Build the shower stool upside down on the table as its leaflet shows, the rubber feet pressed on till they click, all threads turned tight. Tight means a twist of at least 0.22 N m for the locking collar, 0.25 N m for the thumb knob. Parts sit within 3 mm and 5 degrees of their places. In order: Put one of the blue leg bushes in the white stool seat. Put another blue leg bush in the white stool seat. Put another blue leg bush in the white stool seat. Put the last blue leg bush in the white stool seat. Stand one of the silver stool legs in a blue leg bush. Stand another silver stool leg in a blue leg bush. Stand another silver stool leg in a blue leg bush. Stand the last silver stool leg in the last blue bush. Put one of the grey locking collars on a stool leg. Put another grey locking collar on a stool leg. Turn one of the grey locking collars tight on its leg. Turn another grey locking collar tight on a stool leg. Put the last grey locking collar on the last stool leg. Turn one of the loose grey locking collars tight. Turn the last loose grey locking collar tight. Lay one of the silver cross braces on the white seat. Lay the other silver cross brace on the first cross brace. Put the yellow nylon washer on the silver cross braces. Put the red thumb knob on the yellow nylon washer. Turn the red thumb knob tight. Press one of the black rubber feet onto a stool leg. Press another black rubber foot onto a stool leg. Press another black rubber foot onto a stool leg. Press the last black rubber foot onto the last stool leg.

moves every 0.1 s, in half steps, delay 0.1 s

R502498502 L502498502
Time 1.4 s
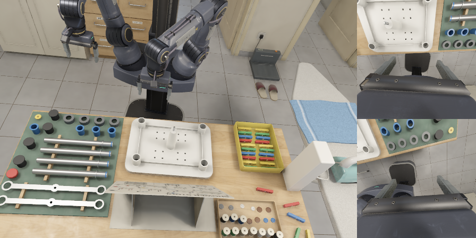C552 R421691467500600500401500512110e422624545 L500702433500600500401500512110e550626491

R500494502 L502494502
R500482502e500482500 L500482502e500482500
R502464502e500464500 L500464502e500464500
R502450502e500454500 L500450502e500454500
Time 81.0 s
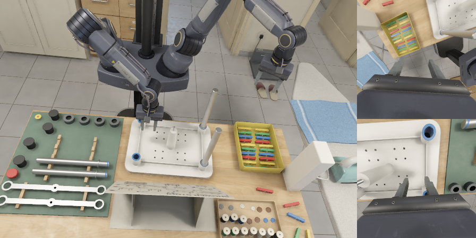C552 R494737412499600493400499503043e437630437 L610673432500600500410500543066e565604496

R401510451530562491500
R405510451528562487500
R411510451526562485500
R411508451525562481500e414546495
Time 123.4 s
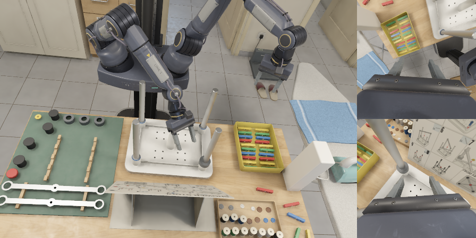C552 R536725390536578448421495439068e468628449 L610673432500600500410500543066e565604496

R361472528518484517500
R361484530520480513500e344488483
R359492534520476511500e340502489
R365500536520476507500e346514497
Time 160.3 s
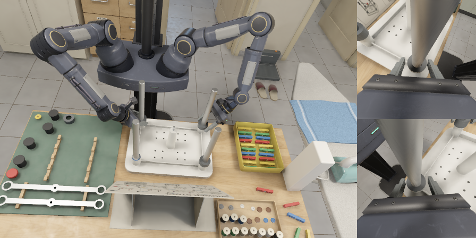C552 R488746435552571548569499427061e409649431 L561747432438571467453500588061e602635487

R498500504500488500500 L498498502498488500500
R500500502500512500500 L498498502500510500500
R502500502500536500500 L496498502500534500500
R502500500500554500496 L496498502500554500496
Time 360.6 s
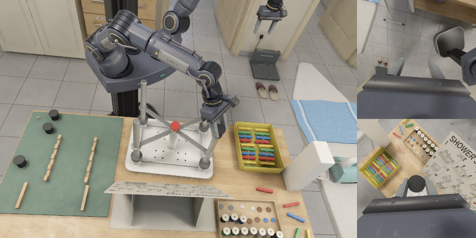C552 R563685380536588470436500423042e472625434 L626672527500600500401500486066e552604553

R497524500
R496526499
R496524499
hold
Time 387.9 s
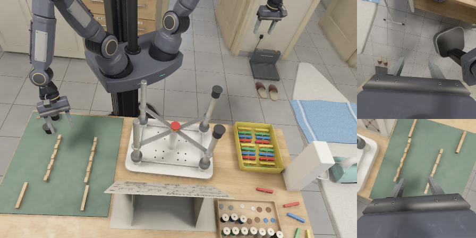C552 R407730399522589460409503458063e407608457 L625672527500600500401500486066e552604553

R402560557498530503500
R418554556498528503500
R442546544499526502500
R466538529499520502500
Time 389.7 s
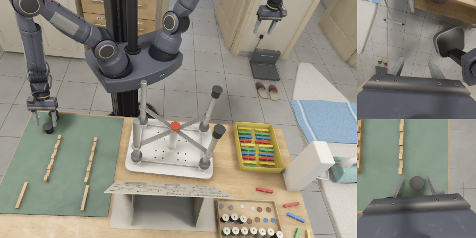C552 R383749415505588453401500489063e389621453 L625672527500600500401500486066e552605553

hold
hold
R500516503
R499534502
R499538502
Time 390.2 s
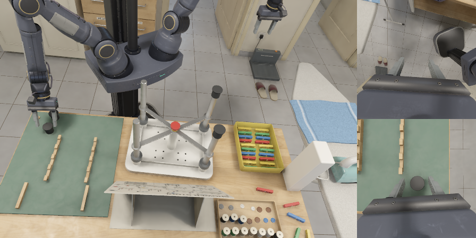C552 R383751415505588453401500489063e388622452 L625672527500600500401500486066e552605553

R499532502
R499518502
hold
hold
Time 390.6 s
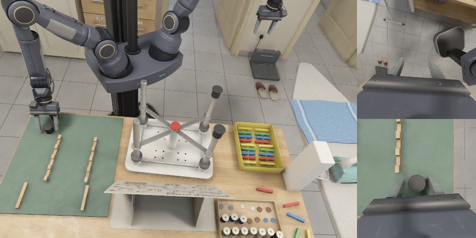C552 R383757415505588453401500489063e384628449 L625672527500600500401500486066e552605553

R500498500500500500473
hold
hold
hold
R500498503
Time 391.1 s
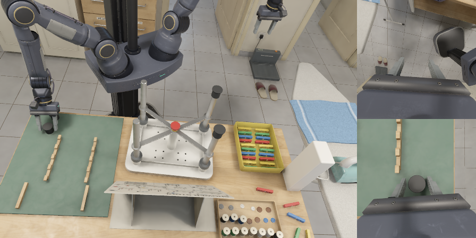C552 R383757415505588453401500489049e384628448 L625672527500600500401500486066e552605553

hold
hold
hold
hold
R499474502
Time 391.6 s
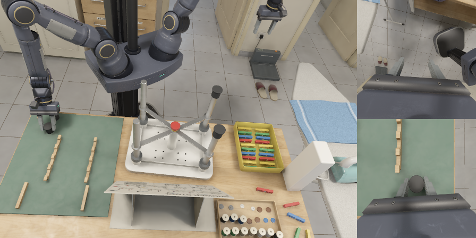C552 R383757415505588453401500489038e384628449 L625672527500600500401500486066e552605553

R502448497e528454533
R514430481500496500500e542442537
R533424462500492500500e554442531
R555420446500488500500
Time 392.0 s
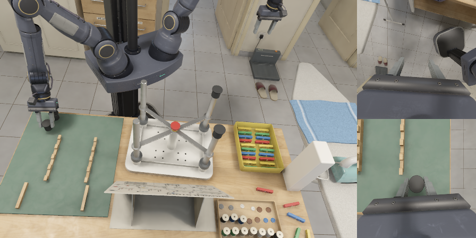C552 R384748414506588453401500488038e390620454 L625672527500600500401500486066e552604553

R571418439500488500500
R581422443500490500500
R582426451501490498500
R582432461501492498500
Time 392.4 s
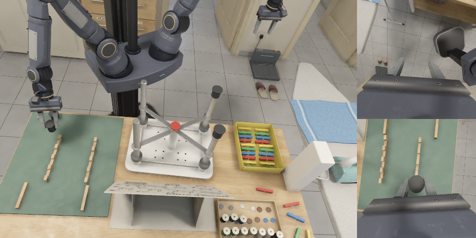C552 R398732401509588454402499480038e404609459 L625672527500600500401500486066e552604553

R578436469498492499500
R576442475498494499500
R577442478501494498500
R588436479501492498500
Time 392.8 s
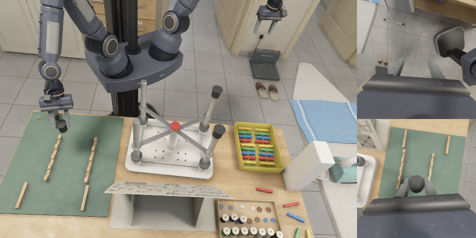C552 R414718394512588454403500474038e413603466 L625672527500600500401500486066e552604553

R596432482500492500500
R602426484500494500500
R604426485500494500500
R607426488501492498500
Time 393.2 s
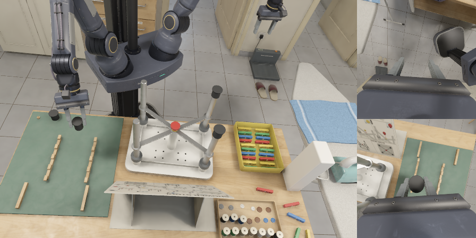C552 R434704389514589456405499468038e415601473 L625672527500600500401500486066e552604553

R610424490500492497500
R609424492500492497500
R610424493500492500500
R603428493500494500500
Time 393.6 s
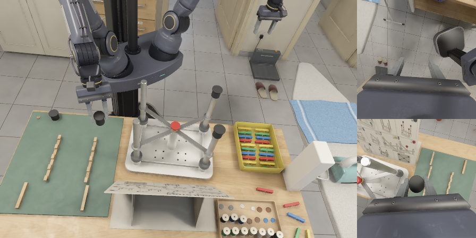C552 R457688386517588457407500463038e415601474 L626672527500600500401500486066e552604553

R596434492500494497500
R583442493500494497500
R568452493500494500500
R556462492500496500500
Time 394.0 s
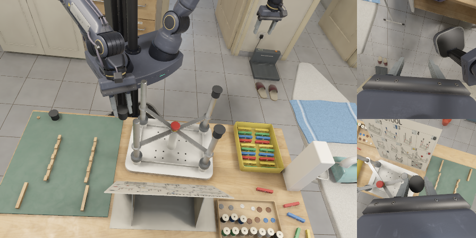C552 R478674384519588457409500459038e414603464 L626672527500600500401500486066e552604553

R545474494498496499500
R526498495e504512468
R511518498500498500500
R500518500
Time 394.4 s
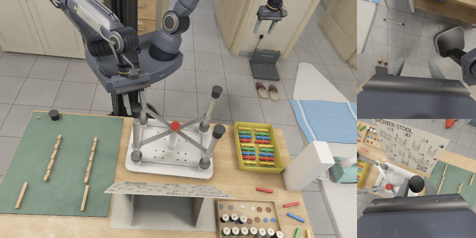C552 R488669382520588458410500456038e416606456 L626672527500600500401500486066e552604553

hold
hold
hold
hold
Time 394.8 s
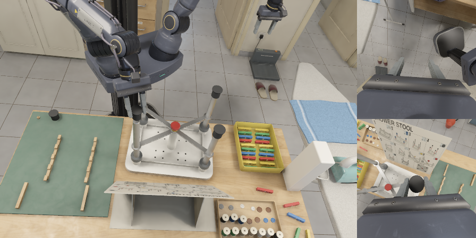C552 R488672382520589458410500456038e416606454 L626672527500600500401500486066e552604553

hold
hold
R496500502
hold
hold
R497498500
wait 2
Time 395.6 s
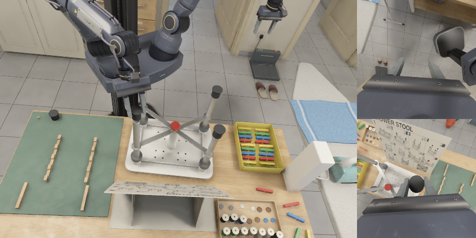C552 R488672382520589458410500456038e415606455 L626672527500600500401500486066e552604553

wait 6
R498510503
R498522506501500498500
R496526505
R496522505
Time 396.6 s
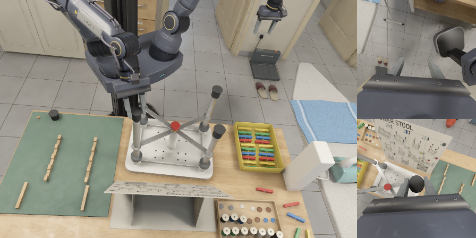C552 R488674382520589458410500456038e415606454 L626672527500600500401500486066e552604553

R498514503
R499506502
R497502500500500500508
R497500500500500500508
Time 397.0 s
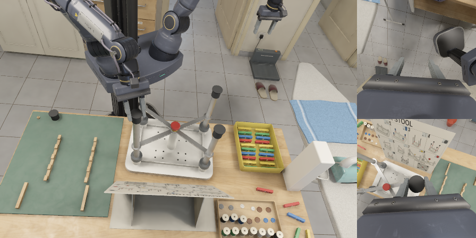C552 R488678383521589459410501456040e415607454 L626672527500600500401500486066e552604553

R499500502500500500508
R499502502500500500508
R498504503500500500508
R496504502500500500508
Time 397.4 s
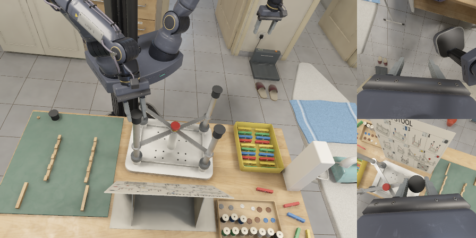C552 R488678383521589459410501456042e416607453 L626672527500600500401500486066e552604553

R497504500
R499506502500500500508
R499506502
R499504502
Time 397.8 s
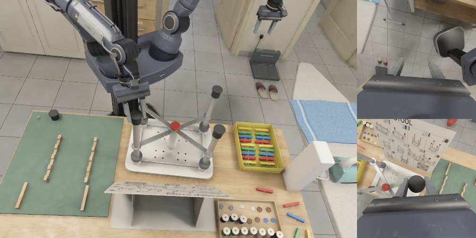C552 R488679383521589459410500456043e416607453 L626672527500600500401500486066e552604553

hold
hold
hold
R498508503500500500490
R498518503
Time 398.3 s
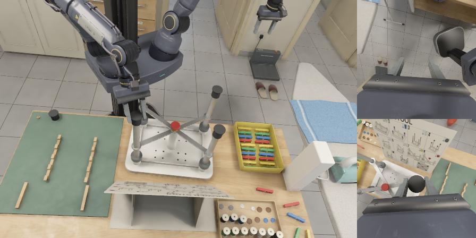C552 R488680383521589459410500456043e416607453 L626672527500600500401500486066e552604553

R499522502
R499520502
R499518502
R498516503
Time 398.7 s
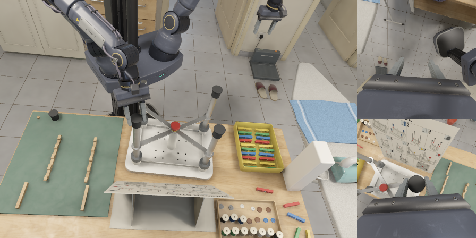C552 R488684383520589459410500456042e416608451 L626672527500600500401500486066e552604553

R498518503
R498524503
R499524502503500500500
R498524503
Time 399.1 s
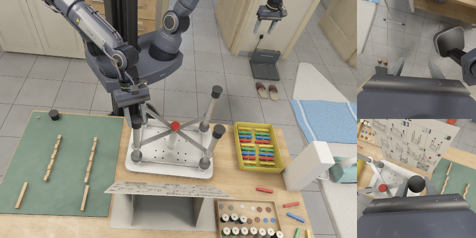C552 R488685383521588457410500456042e416608451 L625672527500600500401500486066e552604553

hold
hold
R498516503
R498508503
R498500503
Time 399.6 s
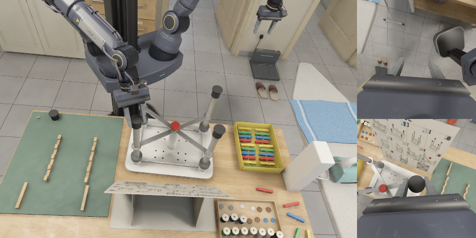C552 R488685382521588458410500456042e416608451 L625672527500600500401500486066e552604553

R498494503
hold
hold
hold
hold
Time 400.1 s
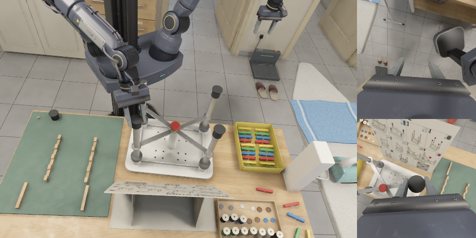C552 R488685382520589458410500456042e416608451 L626672527500600500401500486066e552604553

R498494503501500498518
hold
hold
hold
hold
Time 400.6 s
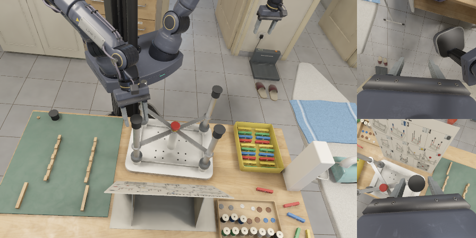C552 R488684383521589459410501456060e416607452 L625672527500600500401500486066e552604553

hold
hold
hold
R498472503
R489448504500498500503
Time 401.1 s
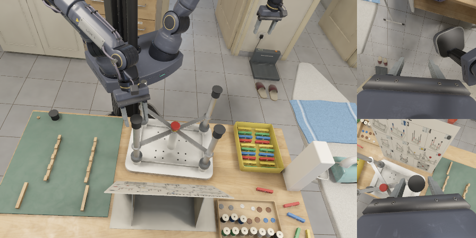C552 R488684383521589459410501456060e416608451 L626672527500600500401500486066e552604553

R452452517504494501500
R410476527510492503500
R386506529514488501500
R376530525520486500500
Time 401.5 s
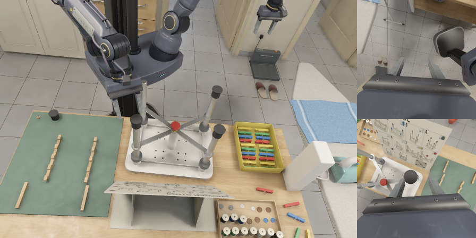C552 R479676386522590463412502453063e414604463 L626672527500600500401500486066e552604553

R377548517521486498500
R379556514521486498500
R382562514520488497500
R385566513516492495500
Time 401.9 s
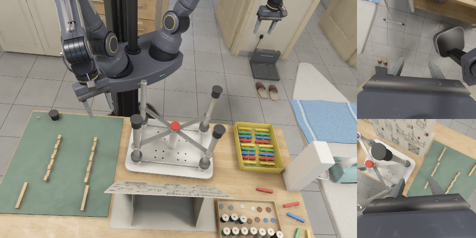C552 R453685390526594478417510446063e415601472 L626672527500600500401500486066e552604553

R386570515513496492500
R390572517509500492500
R393576522504504491500
R395576526499508492500
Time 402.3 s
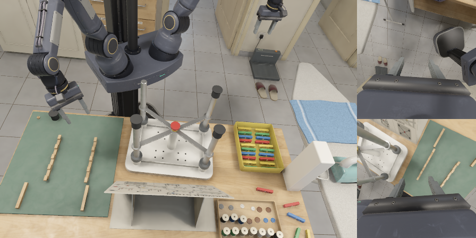C552 R430700393532594489419521445063e413603467 L625672527500600500401500486066e552604553

R399578534492510494500
R403578542487510498500
R409578551483510502500
R411580561481510506500e464518491
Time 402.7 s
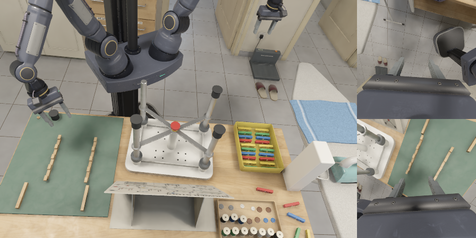C552 R409716400536592482417523449063e409606461 L625672527500600500401500486066e552604553

R421576571480510510500
R429572581480508513500
R439568587483506512500
R450564590484504511500
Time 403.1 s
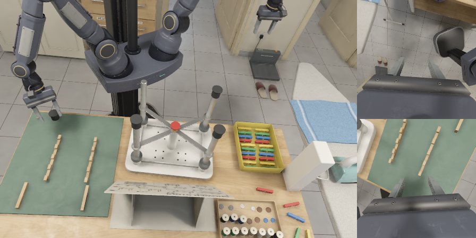C552 R393733415529590467412511453063e401610460 L625672527500600500401500486066e552604553

R463556582488502509500
R475546566492502507500
R488538543496500505500
R495530524
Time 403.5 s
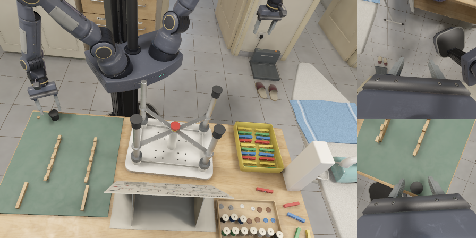C552 R385745432522588458411501455063e389617462 L625672527500600500401500486066e552604553

R498518509
hold
hold
hold
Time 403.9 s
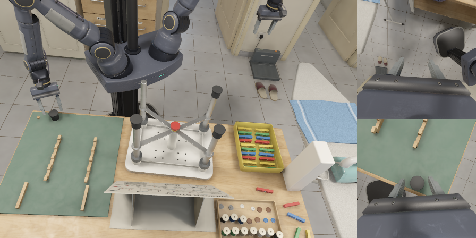C552 R384749435521588458411500455063e384620463 L625672527500600500401500486066e552604553

hold
hold
R500500500
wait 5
R500516500
R500534500
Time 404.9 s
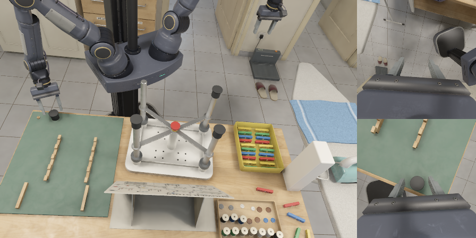C552 R384749435521588458411500455063e384620463 L625672527500600500401500486066e552604553

R499538502
R499530502
R499518502
hold
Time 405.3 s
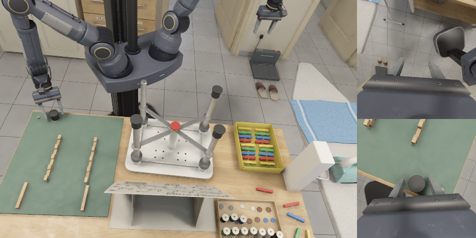C552 R384757435522588458411500455063e378627462 L625672527500600500401500486066e552604553

hold
R502498501500500500473
hold
hold
hold
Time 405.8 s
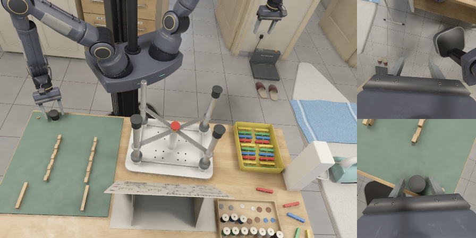C552 R384757435521588458411500455063e377627462 L625672527500600500401500486066e552604553

hold
hold
R499500502
hold
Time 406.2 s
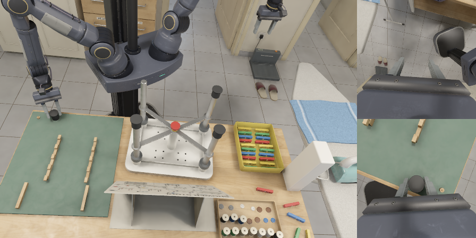C552 R384757435521588458411500455040e377627462 L625672527500600500401500486066e552604553

hold
R499500502500500500497
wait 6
R500472500500500500496
R501442498500496500508
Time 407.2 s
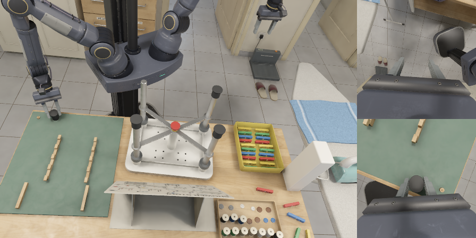C552 R384757435522588458411500455038e377627462 L625672527500600500401500486066e552604553

R514422488503480500500
R534420478508460499500
R552414467518446499500
R569408462527440500500
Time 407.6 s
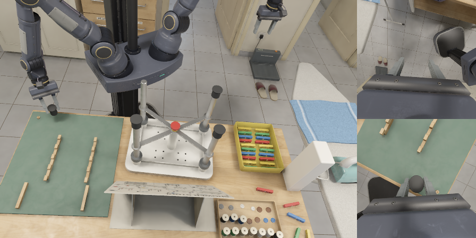C552 R387743433527589464418502443037e391616461 L625672527500600500401500486066e552604553

R580406460531440506500
R586408465533444510500
R589414472528452513508
R592416477521458516500
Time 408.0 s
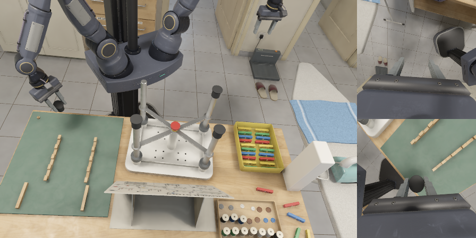C552 R403724424533594497449515416038e410605464 L625672527500600500401500486066e552604553

R599416485510464513500
R608416489500468510500
R611420499492474504500
R612424507487476498500e530486563
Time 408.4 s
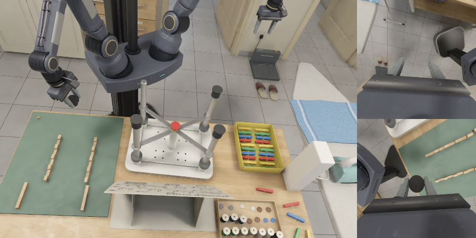C552 R424706419521597513472518406038e417601474 L625672527500600500401500486066e552604553

R616426515483478490500
R619428522482478484500
R623426530482476477500
R621428536488474473500
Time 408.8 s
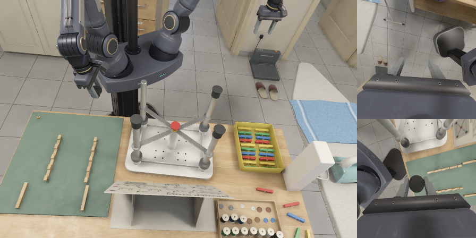C552 R449690422523597505489508401038e423599488 L626672527500600500401500486066e552604553

R618432539493472472500e493504530
R616436542498472473500e489504512
R606444539500474477500e483502492
R589454532502478481500e482500477
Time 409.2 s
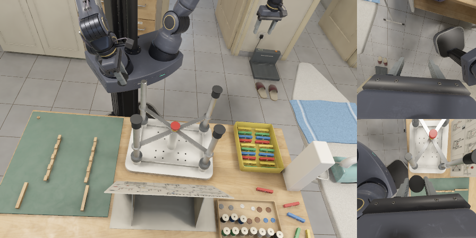C552 R474676429538592504509501400038e422600496 L626672527500600500401500486066e552604553

R569466525502480487500
R556480519502484491500
R533502512502490494500
R512520504500494497500
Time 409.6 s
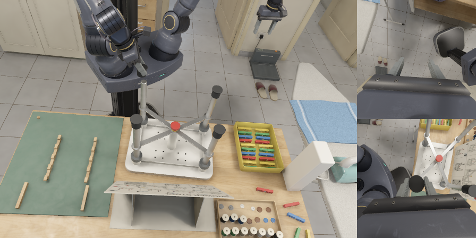C552 R490668435545589511524500403038e418600490 L626672527500600500401500486066e552604553

R502518501
hold
hold
hold
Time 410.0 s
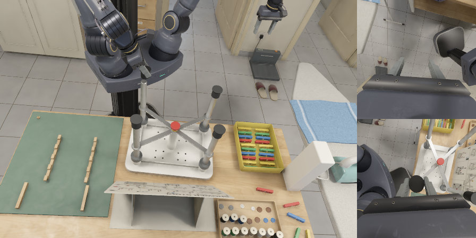C552 R492671435545588512526500404038e417600486 L626672527500600500401500486066e552604553

hold
hold
R494498501
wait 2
R497500500
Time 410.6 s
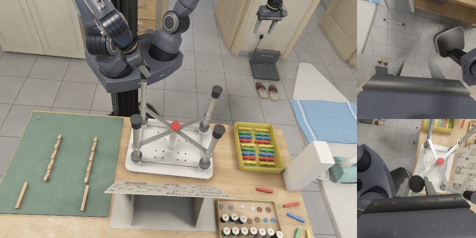C552 R492671435545588512526500404038e417600487 L626672527500600500401500486066e552604553

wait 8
R494510501502500501500
R493522500
R493526500
R493522500
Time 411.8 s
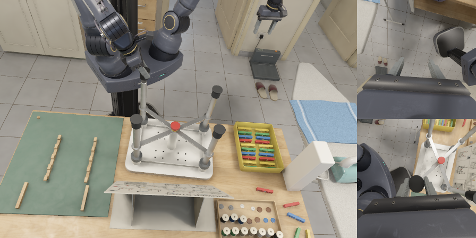C552 R491674435545589513526501404038e417600485 L626672527500600500401500486066e552604553

R494516501
R497508500
R497502500500500500508
R497500500500500500508
